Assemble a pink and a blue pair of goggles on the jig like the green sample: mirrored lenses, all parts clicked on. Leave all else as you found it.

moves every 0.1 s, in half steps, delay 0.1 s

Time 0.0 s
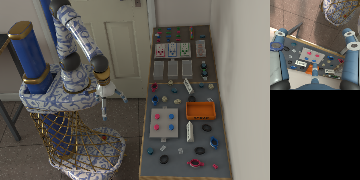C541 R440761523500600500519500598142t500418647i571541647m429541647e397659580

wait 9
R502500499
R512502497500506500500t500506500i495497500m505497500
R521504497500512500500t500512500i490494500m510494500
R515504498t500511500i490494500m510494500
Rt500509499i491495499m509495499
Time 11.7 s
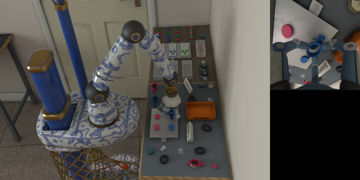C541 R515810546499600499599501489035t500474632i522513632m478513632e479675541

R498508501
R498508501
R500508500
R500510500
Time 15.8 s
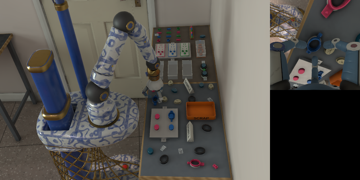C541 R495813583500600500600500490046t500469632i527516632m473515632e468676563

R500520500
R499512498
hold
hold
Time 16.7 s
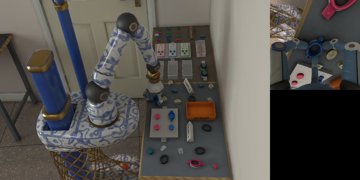C541 R495816584500600500600500490039t500473632i523514632m476514632e470678565

Rt500500501i501500500m501500500
Rt500502499i498498499m503499499
Rt500503498i494497497m505496497
Rt500505497i492496496m507495496
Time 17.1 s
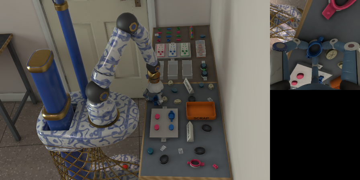C541 R495816583500600500600500490037t500474632i523513632m477514632e470678565

hold
Ri494497497
hold
Ri495496497m506496497
R500498500
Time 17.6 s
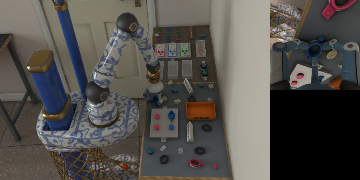C541 R495816583500600500600500490036t500474632i522513632m478513632e470678565

R500488500
R501476497
R504460491
R507448480
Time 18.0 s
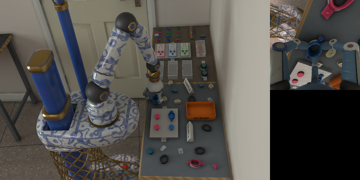C541 R495812583500600500600500490036t500474632i522513631m478513632e467674562

R516448453
R523456426
R529474408
R534488401
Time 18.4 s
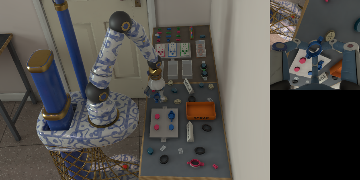C541 R499802571500600501600500490036t500474632i522513631m478513632e464668549

R534498398
R533500396
R533500396
R534502401
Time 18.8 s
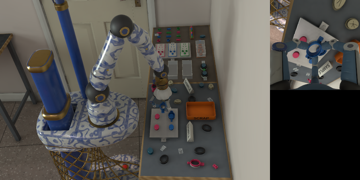C541 R506801551500600501600500490036t500474632i522513631m478513632e467667541

R530506410
R525510422
R519512442
R513510464
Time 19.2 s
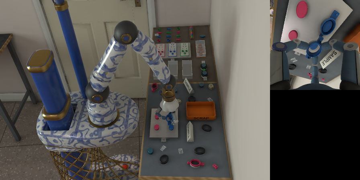C541 R513803529500600500600500490036t500474632i522513631m478513632e473670529

R506506483
R501502495500500500500
hold
hold
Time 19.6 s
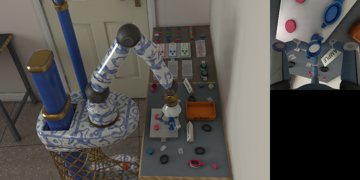C541 R514804526500600500600500490036t500474632i522513631m478513632e474670528

R499506503
R500512507498500501500
R499518510
R498520508500502500500
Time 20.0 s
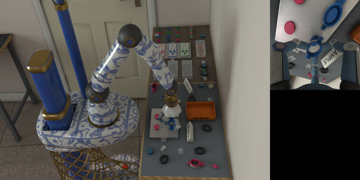C541 R514806527499600500600501491036t500474632i522513631m478513632e475671529

R499518505
R500516504
R501512502
R500508500
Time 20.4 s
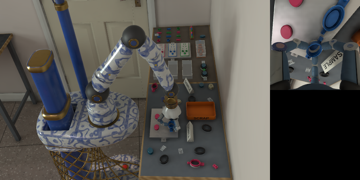C541 R514810528499600500599501490036t500474632i522513631m478513632e479674530

R500506500
R500508500i495497498m505495497
R500510500
R500510500
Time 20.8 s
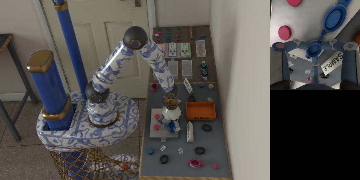C541 R514812528499600500599501490036t500474632i522513632m477512632e481675529

R500508500
R500504500499500503500t500504498i496498498m504497497
Rt500501500i499499500m502499500
R500502500500500500500t500499500i501500500m500501500
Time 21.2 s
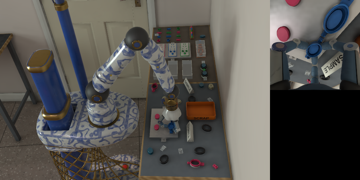C541 R514813528498600500599502490036t500473632i521513631m477512632e482676530

Rt500499500i501501500m499501500
Rt500498500i502501500m498501500
Rt500498500i502501500m497501500
Rt500497500i503501500
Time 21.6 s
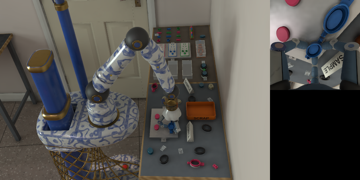C541 R514813528499600500599501490040t500471632i524514632m475513632e482676530

Rt500498500i502501500m498501500
Ri502501500m499501500
hold
Ri501501501
Rm500501501
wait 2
R499488498
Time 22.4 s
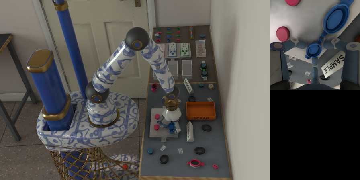C541 R514813528499600500599501490046t500469632i527516633m473515633e482676530

R498476501i501500500m499500500
R497462511
R495454526500502500500
R488458554500504500500
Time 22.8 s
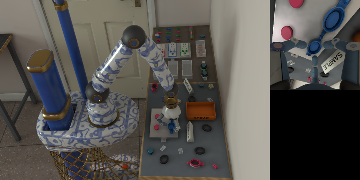C541 R513807529499600500599501489047t500469632i527516633m473515633e475671531

R482468579500504500500
R478482595500506500500
R478494599500506500500
R477498602500504500500
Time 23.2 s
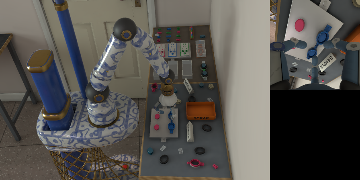C541 R509801547499600499599501486047t500469632i527516633m472515633e469668542

R476500603502504499500
R476500603502506499500
R477500602
R476500603501504502500
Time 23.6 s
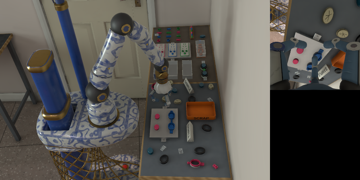C541 R504801570500600499598500482047t500469632i527516633m472515633e465670553

R477500602503506501500
R477502602502504499500
R478502599502504499500
R477508591500504500500
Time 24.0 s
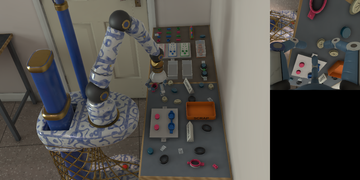C541 R499802593500600500598500479047t500469632i527516633m472515633e462673565

R482514576502504499500
R488518554502504499500
R493516535
R496510516502502499500
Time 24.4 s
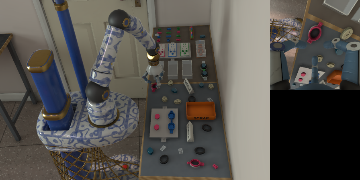C541 R496805608500600499597500475047t500469632i527516633m472515633e461678573

hold
hold
hold
R500508504
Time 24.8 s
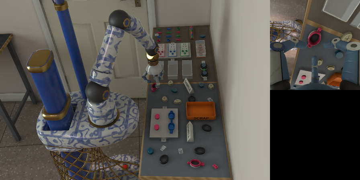C541 R495806609500600500597500475047t500469632i527516633m472515633e461678573

R499520510
R499528510500502500500
R498530508
R499528505
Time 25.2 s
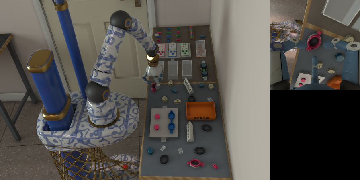C541 R495810611500600500597500474047t500469632i527516633m472515633e463682577

R499526503
R500520500
R500512500
hold
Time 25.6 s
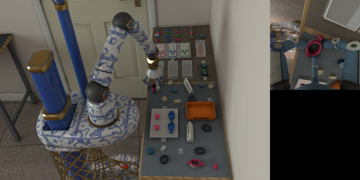C541 R495815612500600500597500474047t500469632i527516633m472515633e464684579

hold
Rt500501501i497499500m502499500
Rt500503501i496497500m504498500
Rt500503500i496497500m505498500
Rt500503500i496497500m505498500
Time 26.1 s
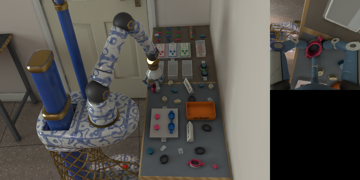C541 R495816612500600500597500474042t500471633i525514633m475514633e465684579

Rt500503500i498499500m502499500
Rt500503499i497499498m503498498
Rt500505498i494497497m505497497
Rt500506497i493496496m507496496
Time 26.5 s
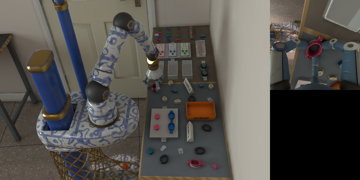C541 R495816612500600500597500474037t500473633i523513633m477513633e465684579

Rm507496496
hold
hold
R500488500
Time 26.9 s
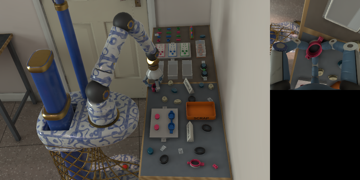C541 R495816612500600500597500474035t500474632i522513632m478513632e465684579

R501476497m506496497
R498460489
R499448479500498500500
R501446451498496501500
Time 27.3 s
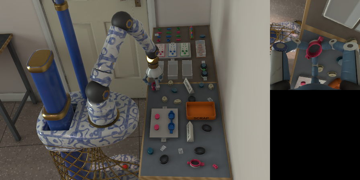C541 R495809610500600500597500474035t500474632i522513632m478513632e462679574

R500456423499494503500
R501474404501494502500
R500488395500494500500
R499496393498496501500
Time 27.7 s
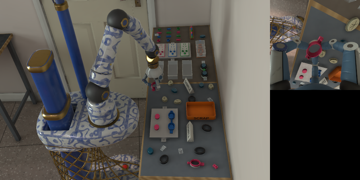C541 R495801593500600501598500478035t500474632i522513632m478513632e460670561

R500500391498496501500
R501500392498494501500
R501500392498494501500
R499500393498494501500
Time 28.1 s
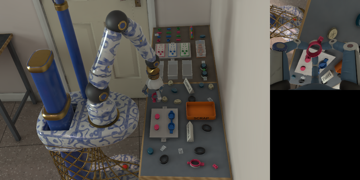C541 R495801569500600501598500482035t500474632i522513632m478513632e461666548

R499500393
R501500392499496498500
R499502393500494500500
R501504404498494501500
